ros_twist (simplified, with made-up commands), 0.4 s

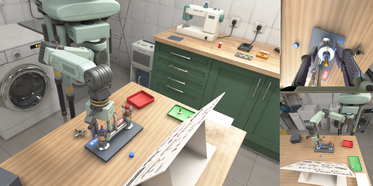R 757 -243 90, 1 -1 -100, -82 -57 0, 46. Base. Camera 1291 -498 681, -65 52 -56, 59 80 6

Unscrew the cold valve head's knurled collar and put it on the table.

twist: {linear: {x: -0.012, y: -0.003, z: -0.001}, angular: {x: 0.00, y: -0.01, z: -2.14}}
gripper: {position: 0.046}
cmd_vel: {linear: {x: 0.000, y: 0.000}, angular: {z: 0.000}}
